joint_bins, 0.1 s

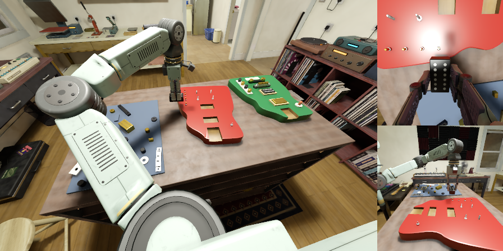R joints -37 110 80 86 70 101 48, 753 -86 116, 0 0 -100, -98 19 0, 36. Torso joints 618. Base. Head -14 48. Camera 233 -19 466, 65 -16 -74, -24 -97 0

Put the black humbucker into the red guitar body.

136 129 129 128 127 127 120 0 128 128 128 128 128 128
